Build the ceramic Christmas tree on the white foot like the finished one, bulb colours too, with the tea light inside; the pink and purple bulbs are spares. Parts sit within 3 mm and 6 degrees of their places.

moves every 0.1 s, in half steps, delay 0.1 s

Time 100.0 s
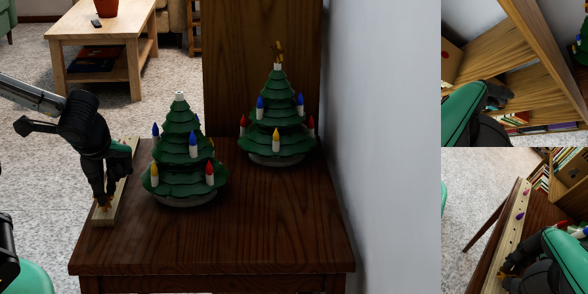C526 R445644501500600500510500599006t515535625i524556626m506556626r490540566l478539559e375555468 L446574613500600500408500461096t515512623i521394624m504394625r487393622l472396602e379546675

Rt501512496i499495498m500495497l501500497
R500496500r500500497
R500486500t501511496i499494498m499494498r500500497l501501498
R503472504500508500500r500500497l501500498
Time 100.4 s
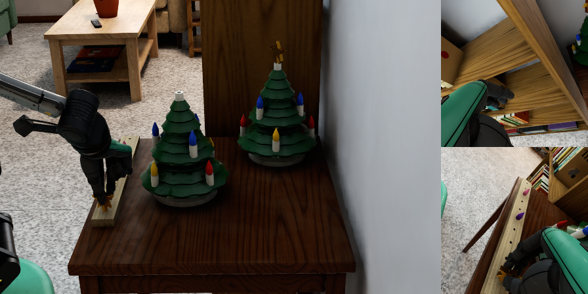C526 R445643501500600500510500599004t515537624i524555625m507556625r490540563l479540556e375555468 L446574612500600500408500461096t515512623i521394624m504394625r487393622l472396602e379546675

R511460509500522500500r500500497l500500498
R518454514500532500500
R523454517500536500500r500501497l500500498
R525454519502536500500
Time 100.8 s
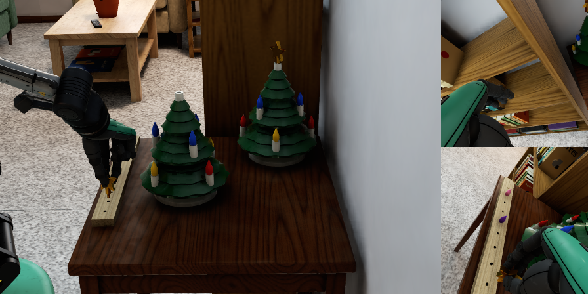C526 R448634503500600499527501596003t515537624i524555625m506555625r490540560l479540554e371552467 L446574613500600500408500461096t515512623i521394624m504394625r487393622l472396602e379546675

R525456519502536500500
R525456519500536500500r499501498l500501498
R527458521500536500500
R527458521502538500500
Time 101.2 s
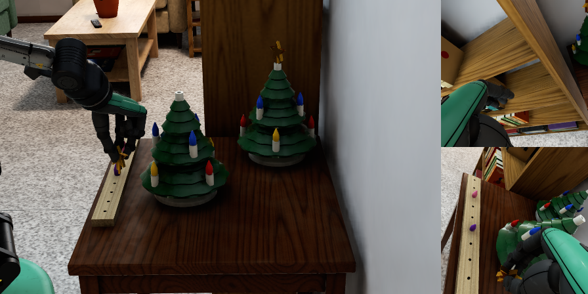C526 R454624507500600500552501586003t515537624i524555625m506555625r490541557l479540552e368548467 L446574612500600500408500461096t515512623i521394624m504394625r487393622l472396602e379546675

R527458521502538500500r500502499l500501499
R527458521500538500500
R527460523500536500500
R527460523500536500500e505482505
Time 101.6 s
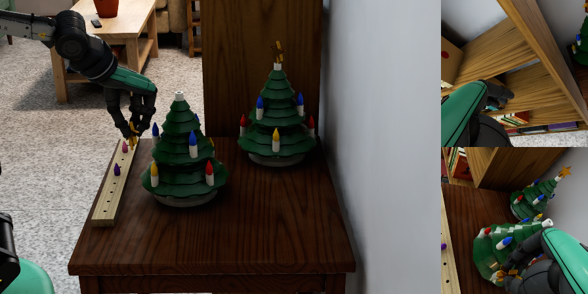C526 R460615511500600500574500568003t515537624i524555625m506555625r490543556l478542551e367544468 L446574612500600500408500461096t515512623i521394624m504394625r487393622l472396602e379546675

R527460523500538500500e507484505
R527458523502538500500
R527458523502536500500
R527460523500536500500
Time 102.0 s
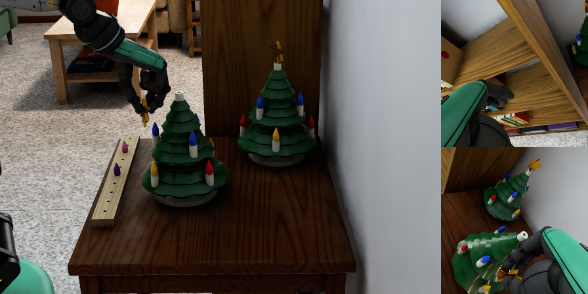C526 R466606516500600500589500545003t515537624i524555625m506555625r490543556l478542551e370540470 L446574613500600500408500461096t515512623i521394624m504394625r487393622l472396602e379546675

R527460523500538500500
R529458522502538500500
R529460522502538500500
R531460522500538498500
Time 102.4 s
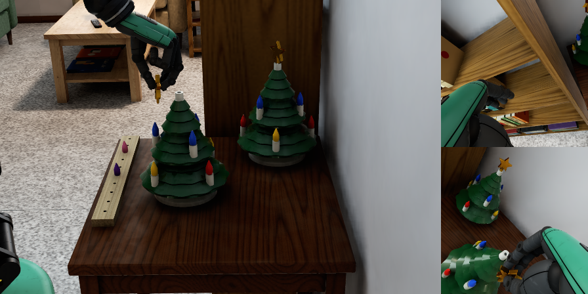C526 R472597520499600500598501519003t515537624i524555625m506555625r490543556l478542551e375540471 L446574613500600500408500461096t515512623i521394624m504394625r487393622l472396602e379546675

R531462522500538498500
R527472521500534500500
R520490513500526500500
R513502506500516500500
